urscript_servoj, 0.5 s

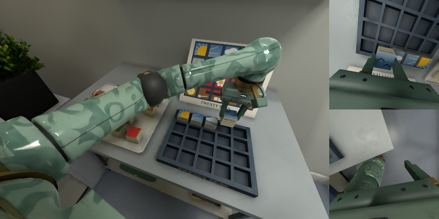R joints 84 77 -69 143 -130 116 -154, 350 -292 79, 0 0 -100, 0 -100 0, 110. L joints 93 0 -66 64 121 -136 -59, 583 -8 108, -1 0 -100, -21 98 1, 45. Torso joints 214. Base. Head 30 45. Camera 193 40 449, 61 36 -71, 50 -87 0
servoj([1.4634, 1.3390, -1.2090, 2.4901, -2.2762, 2.0213, -2.6800]) # right
rq_move(0) # right
servoj([1.6314, 0.0027, -1.1515, 1.1132, 2.1059, -2.3684, -1.0219]) # left
rq_move(152) # left
set_torso([0.214])
set_base([0.000, 0.000, 0.0000])
set_head([0.5252, 0.7853])

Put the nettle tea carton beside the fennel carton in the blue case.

servoj([1.4622, 1.3405, -1.2081, 2.4898, -2.2741, 2.0183, -2.6802]) # right
servoj([1.6003, -0.0329, -1.1322, 1.0691, 2.0247, -2.3405, -1.1081]) # left
rq_move(161) # left
set_base([0.000, 0.000, -0.0001])
